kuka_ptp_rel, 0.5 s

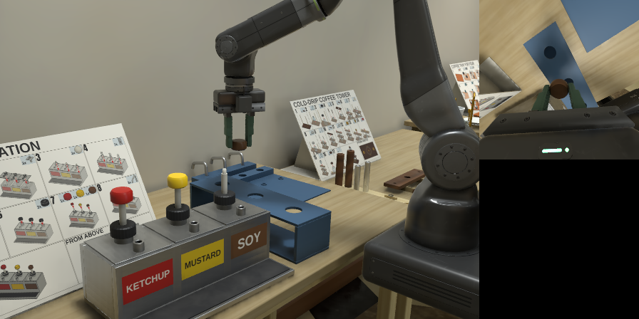R joints -27 28 89 0 63 56, 495 151 213, 0 0 -100, -48 -88 0, 36. Torso joints 438. Base. Camera -300 997 503, 66 -70 -28, -73 -69 1

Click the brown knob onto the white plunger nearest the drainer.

PTP_REL {A1 -14.75, A2 -3.73, A3 -0.21, A4 -0.01, A5 3.92, A6 14.76}
GRIP(26.6)
